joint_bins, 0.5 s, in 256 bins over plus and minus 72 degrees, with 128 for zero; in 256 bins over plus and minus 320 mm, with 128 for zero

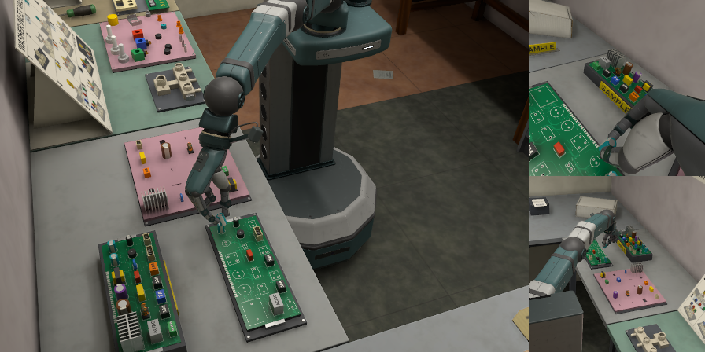R joints 41 68 30 47 36, 692 -499 97, 28 23 -93, 35 -93 -12, 3, tips 15 34 124, 16 59 125, 7 45 63. Torso joints 541. Base. Camera 1462 -667 909, -70 24 -67, 33 94 0

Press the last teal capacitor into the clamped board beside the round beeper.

128 131 135 119 138 0 128 128 128 128 128 128 128 128 128 128 128 128 128
